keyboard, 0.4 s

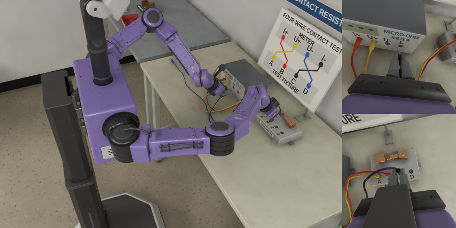R 451 962 1039, 59 77 24, 40 -3 -92, 10. L 281 1008 1270, 70 64 31, 40 0 -92, 10. Base. Camera 1060, 0 67 74, 100 0 0

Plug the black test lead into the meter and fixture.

R> f5 w1 x10 L> d3 w1 x10
